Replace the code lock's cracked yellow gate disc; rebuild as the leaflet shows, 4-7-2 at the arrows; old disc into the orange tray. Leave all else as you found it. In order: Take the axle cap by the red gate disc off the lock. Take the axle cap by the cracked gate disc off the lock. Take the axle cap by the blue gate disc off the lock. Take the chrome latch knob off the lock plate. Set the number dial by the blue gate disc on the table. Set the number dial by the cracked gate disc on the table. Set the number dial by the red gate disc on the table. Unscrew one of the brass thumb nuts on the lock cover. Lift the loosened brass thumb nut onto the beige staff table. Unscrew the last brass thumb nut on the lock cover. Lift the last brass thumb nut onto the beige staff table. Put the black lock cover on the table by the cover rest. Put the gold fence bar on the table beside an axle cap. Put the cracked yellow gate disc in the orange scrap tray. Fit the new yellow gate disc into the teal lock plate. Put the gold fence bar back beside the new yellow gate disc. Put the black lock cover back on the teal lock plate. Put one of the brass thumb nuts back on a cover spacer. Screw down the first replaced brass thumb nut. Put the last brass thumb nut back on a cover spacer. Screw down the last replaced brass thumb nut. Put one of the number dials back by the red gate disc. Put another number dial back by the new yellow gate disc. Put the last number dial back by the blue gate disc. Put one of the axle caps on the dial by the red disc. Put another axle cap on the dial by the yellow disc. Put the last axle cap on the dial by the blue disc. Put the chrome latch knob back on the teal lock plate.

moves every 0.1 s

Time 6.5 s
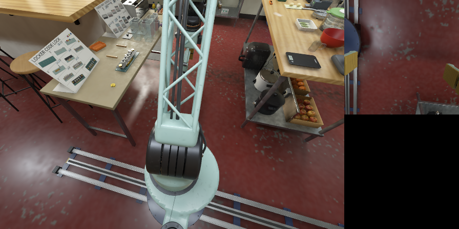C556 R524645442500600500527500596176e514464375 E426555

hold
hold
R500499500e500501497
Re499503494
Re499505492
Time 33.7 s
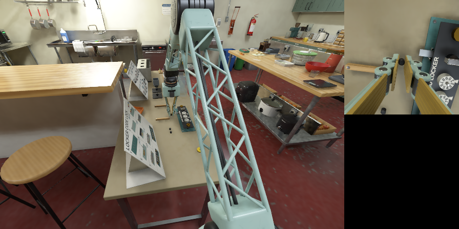C536 R498663476500600499599500514013e514503388 E469536

R501509500
hold
R500501500
hold
hold
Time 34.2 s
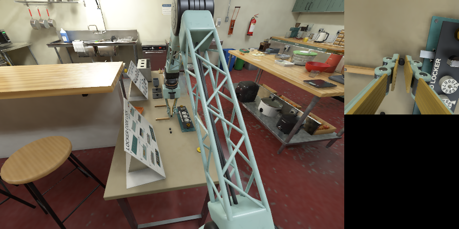C536 R498666476500600500599500514013e514503388 E469536

R500501500500500500513
hold
hold
hold
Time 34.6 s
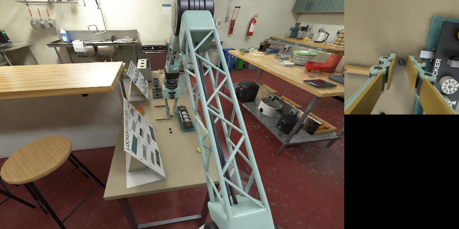C536 R498666475500600500599500514026e514503388 E469536

hold
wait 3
R500490500
R500478500
R500464500
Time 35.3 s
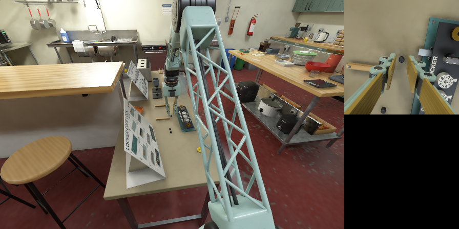C536 R498659476500600500599500514026e515501386 E469536

R503460501500500500522
R520469508
R538485516
R546498520
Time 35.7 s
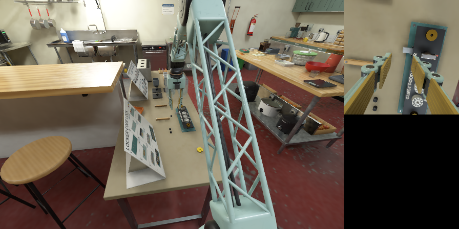C536 R509648480500600500599500514048e520496382 E469536

R542500517499500500500
R531503513
R521504509
R510502504
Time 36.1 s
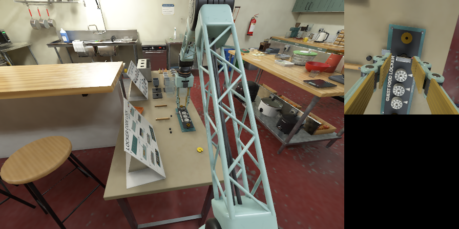C536 R521649485499600499599501514048e528500387 E469536

R504501501
hold
hold
R500508500
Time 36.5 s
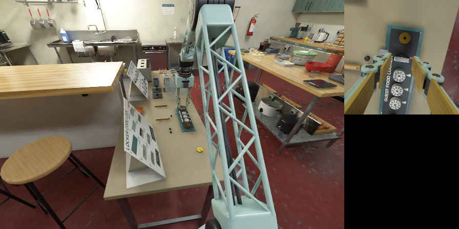C536 R521649485500600500599500514048e528500387 E469536

R500515501
R500515501
R500508500
R500503500
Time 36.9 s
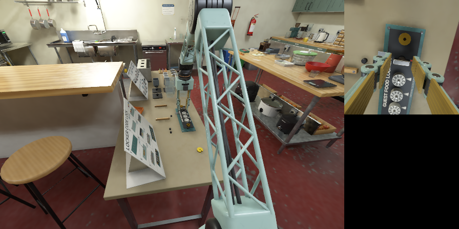C536 R521655485500600500599500514048e528502389 E469536

R500502500
hold
R500500500500500500460
R500500500500500500460
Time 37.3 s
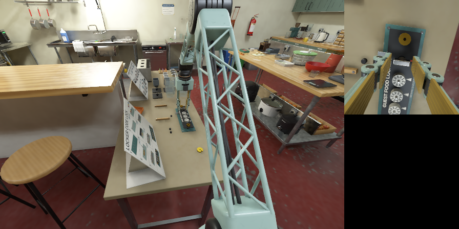C536 R521655485500600500599500514043e528502389 E469536

R500500500500500500460
R500500500500500500464
hold
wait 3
R500493500
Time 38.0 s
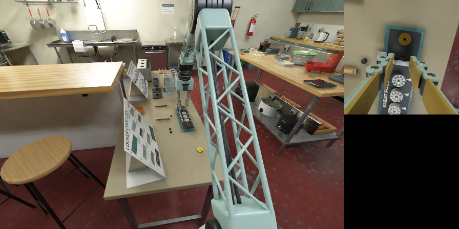C536 R521655485500600500599500514035e528502389 E469536

R500485500
R500479499
R497481501
R482485506
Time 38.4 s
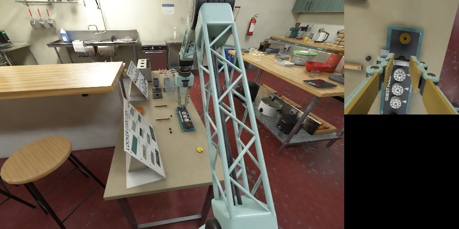C536 R520646486500600500599500514035e528499386 E469536

R465491511
R456503514
R457513513
R468527510
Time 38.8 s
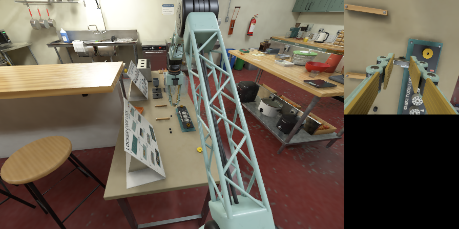C536 R503649491501600499599499514035e519505390 E469536

R482535506
R493533503
R499524500
R501515499
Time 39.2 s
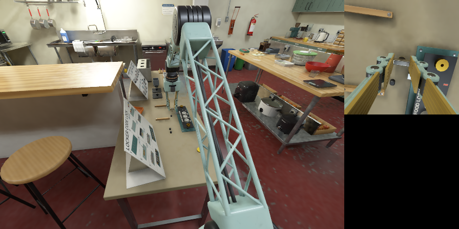C536 R499661492500600499599500514035e515512395 E469536

R500508499
R500503500
hold
hold
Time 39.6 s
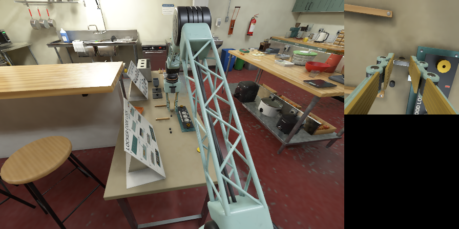C536 R500662492500600500599500514035e515512395 E469536

R500501500500500500513
hold
hold
hold
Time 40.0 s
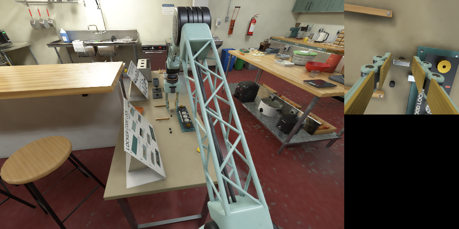C536 R500663492500600500599500514048e515513395 E469536

hold
hold
R500492500
R500484500
R500479500
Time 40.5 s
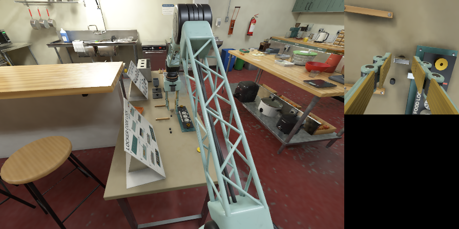C536 R499658492500600500599500514048e516511394 E469536

R502481499500500500496
R511484490500499500500
R523488481500498500500
R532492475500498500500
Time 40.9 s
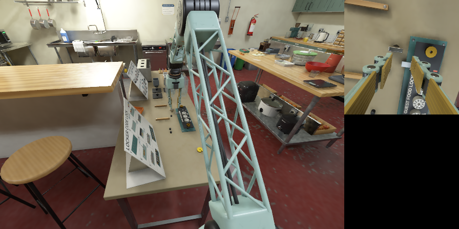C536 R506652487500600501599500516044e519504389 E469536

R535497471499498500500
R535500471499497500500
R530500475499497500500
R522502481498498499500
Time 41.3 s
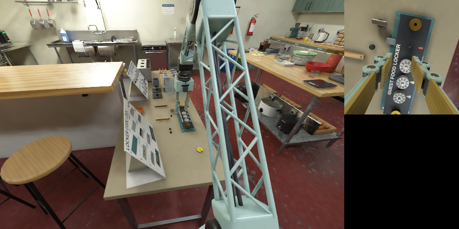C536 R520652475499600502598501519044e527494382 E469536

R515502488498498499500
R508503494
R503501498499499499500
hold
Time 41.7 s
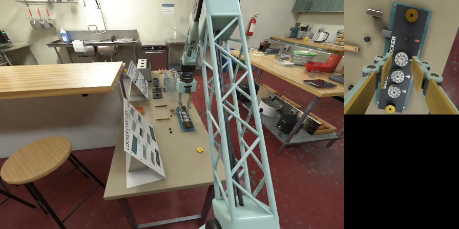C536 R523652473500600501598500521044e530493381 E469536

hold
R499508501
R499514501
R500514501
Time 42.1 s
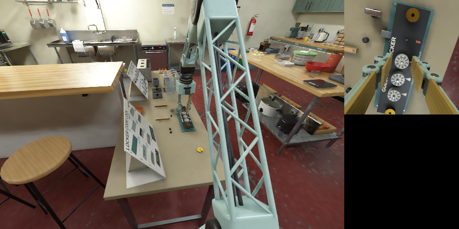C536 R523657473500600500598500521044e529495383 E469536

R500507500
R500502500
hold
hold
R500500500500500500460
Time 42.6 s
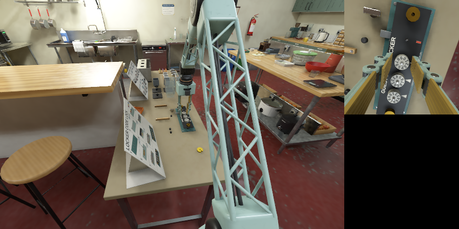C536 R523658473500600500598500521044e529496383 E469536

R500500500500500500460
R500500500500500500460
R500500500500500500461
hold
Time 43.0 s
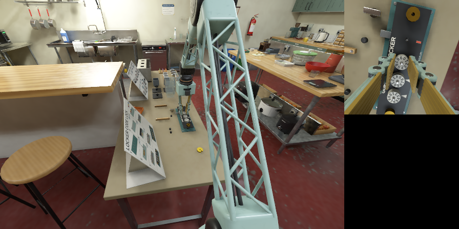C536 R523658473500600500598500521029e529496384 E469536

hold
hold
hold
R500492500
R500484500
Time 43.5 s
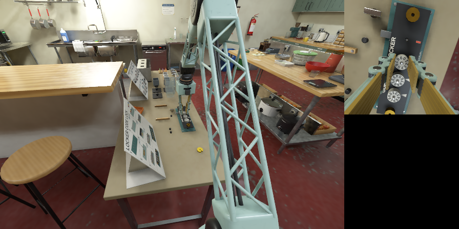C536 R523655473500600500598500521029e529495383 E469536

R500475500
R498474499
R489476493499501500500
R478482487499502500500
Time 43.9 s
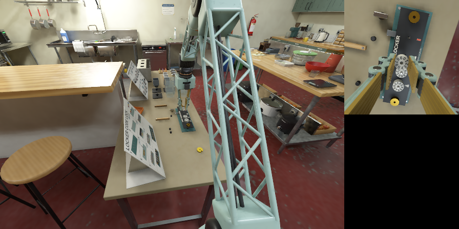C536 R520645471500600500598500520029e528490377 E469536

R468491480499503500500
R462500477499503500500
R464515478499503500500
R471528483499503500500
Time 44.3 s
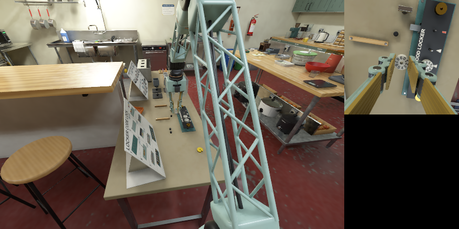C536 R504648462501600500599499516029e520486373 E469536

R483537490499502501500
R494538496
R499531499500501502500
R500522500
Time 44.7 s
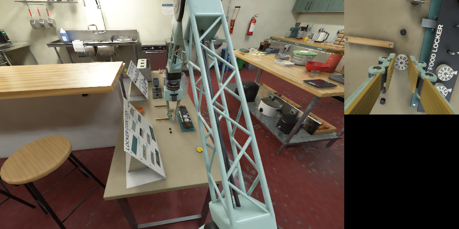C536 R501662460500600499599500514029e516493379 E469536

R500512500
R500508500
hold
R500501500
